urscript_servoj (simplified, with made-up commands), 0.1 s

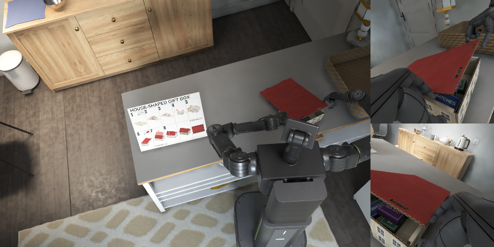R joints 66 75 -78 88 126 -50 -30, 505 -341 867, -16 38 -91, 86 51 6, 18, tips 13 18 105, 12 61 106, 5 36 62, -8 34 56, -18 33 50. L joints 56 24 -79 122 26 -69 89, 411 -101 866, -7 -48 -87, -97 25 -6, 18, tips 13 -18 105, 13 -61 105, 5 -36 62, -8 -33 56, -18 -33 50. Torso joints 648. Base. Camera -514 307 2518, 50 9 -86, -2 -99 -12
right: servoj([1.1585, 1.3171, -1.3692, 1.5427, 2.1972, -0.8668, -0.5154])
right: rq_move(198)
right: set_thumb([0.013, 0.018, 0.105])
right: set_index([0.012, 0.061, 0.106])
right: set_middle([0.005, 0.036, 0.062])
right: set_ring([-0.008, 0.034, 0.056])
right: set_little([-0.018, 0.033, 0.050])
left: servoj([0.9779, 0.4142, -1.3750, 2.1350, 0.4458, -1.2065, 1.5613])
left: rq_move(199)
left: set_thumb([0.013, -0.018, 0.105])
left: set_index([0.013, -0.061, 0.105])
left: set_middle([0.005, -0.036, 0.062])
left: set_ring([-0.008, -0.033, 0.056])
left: set_little([-0.018, -0.033, 0.050])
set_torso([0.648])
set_base([0.000, 0.000, 0.0000])

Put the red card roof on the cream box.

right: servoj([1.1548, 1.3283, -1.3734, 1.5831, 2.1868, -0.8503, -0.4983])
right: rq_move(196)
right: set_index([0.015, 0.062, 0.106])
right: set_middle([0.005, 0.037, 0.063])
right: set_little([-0.017, 0.033, 0.050])
left: servoj([0.9765, 0.4279, -1.3776, 2.1446, 0.4469, -1.1885, 1.5477])
left: rq_move(183)
left: set_thumb([0.012, -0.018, 0.105])
left: set_index([0.014, -0.071, 0.106])
left: set_ring([-0.009, -0.033, 0.056])
left: set_little([-0.018, -0.033, 0.051])
set_base([0.000, 0.000, -0.0001])
